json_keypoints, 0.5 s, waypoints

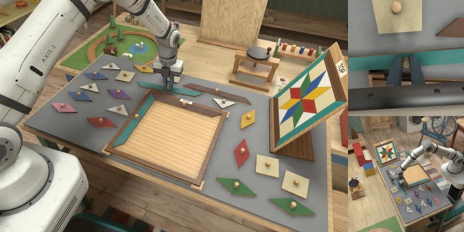R 650 -179 35, 0 0 -100, 4 -100 0, 13. Camera -98 -437 680, 66 21 -72, 30 -95 1
{"arm": {"points": [649.9, -179.3, 155.1, 649.7, -162.4, 35.2, 650.9, -195.6, 35.1]}}

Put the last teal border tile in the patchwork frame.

{"arm": {"points": [645.0, -184.1, 183.9, 645.0, -170.3, 64.0, 645.3, -197.2, 63.9]}}
